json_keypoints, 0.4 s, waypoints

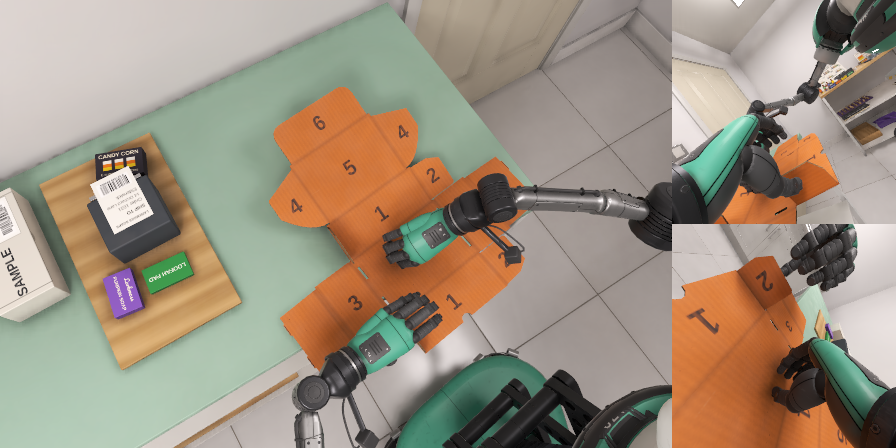R 529 8 19, 36 6 -93, -3 100 5, 20, tips 15 29 124, 21 64 125, 4 64 126, -12 65 122, -28 67 109. L 401 105 83, -4 -68 -73, 4 73 -68, 64, tips 15 -7 124, 21 -86 125, 4 -87 125, -13 -87 122, -28 -89 109. Base. Camera 393 317 962, 26 -24 -94, -63 -78 2
{"right": {"points": [486.2, 0.9, 131.0, 529.5, -12.0, 18.1, 528.5, 27.8, 20.2], "thumb": [15.0, 29.3, 124.3], "index": [21.0, 64.2, 125.4], "middle": [4.1, 64.2, 125.5], "ring": [-12.5, 65.0, 121.6], "little": [-27.9, 67.3, 109.0]}, "left": {"points": [406.1, 187.5, 170.2, 402.9, 136.2, 53.9, 399.8, 74.8, 111.6], "thumb": [15.5, -7.4, 124.5], "index": [21.3, -86.3, 125.3], "middle": [3.7, -87.0, 125.0], "ring": [-12.7, -87.5, 121.6], "little": [-27.6, -89.1, 108.8]}, "base": [0.0, 0.0, 0.000]}

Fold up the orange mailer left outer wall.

{"right": {"points": [487.6, 2.8, 118.1, 529.9, -16.2, 4.8, 528.6, 31.4, 6.4], "thumb": [14.1, 28.3, 125.2], "index": [23.0, 76.8, 127.3], "middle": [4.1, 64.1, 125.3], "little": [-27.7, 67.8, 108.9]}, "left": {"points": [419.4, 245.7, 161.1, 420.7, 185.0, 51.2, 421.3, 133.7, 104.4], "thumb": [15.5, -12.4, 124.5], "index": [21.3, -81.3, 125.3], "middle": [3.7, -82.0, 125.0], "ring": [-12.7, -82.5, 121.6], "little": [-27.6, -83.1, 108.9]}}
